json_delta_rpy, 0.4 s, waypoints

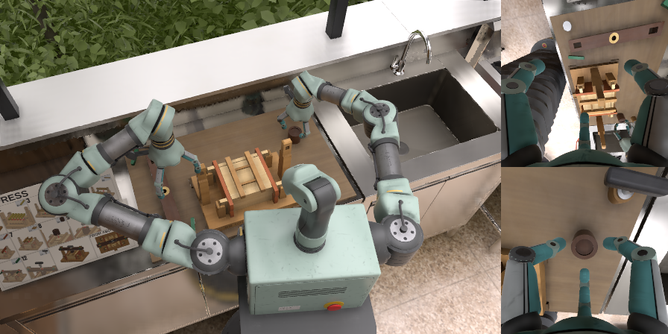R 649 -81 89, 13 3 -99, -8 -100 -4, 64, tips 0 -40 146, 35 20 146, -34 20 146. L 334 328 293, 1 -1 -100, 79 61 0, 127, tips 0 72 146, 62 -36 147, -62 -36 147. Base. Camera -394 163 1352, 57 -4 -82, -7 -100 0

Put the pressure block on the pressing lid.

{"right": {"position": {"x": 3.0, "y": 0.1, "z": -1.3}, "rotation": {"roll": 0.1, "pitch": -0.5, "yaw": 0.2}, "thumb": {"thumb_x": 0.0, "thumb_y": -0.1, "thumb_z": 0.0}, "index": {"index_x": 0.2, "index_y": 0.0, "index_z": 0.0}, "middle": {"middle_x": 0.0, "middle_y": 0.5, "middle_z": 0.0}}, "left": {"position": {"x": -8.9, "y": 16.6, "z": 12.6}, "rotation": {"roll": 0.4, "pitch": 0.2, "yaw": -1.0}, "thumb": {"thumb_x": 0.0, "thumb_y": 0.1, "thumb_z": 0.0}, "index": {"index_x": -0.1, "index_y": 0.0, "index_z": 0.1}, "middle": {"middle_x": -0.7, "middle_y": -0.2, "middle_z": -0.1}}, "base": {"forward": -0.1, "left": 0.0, "turn_left": 0.0}}
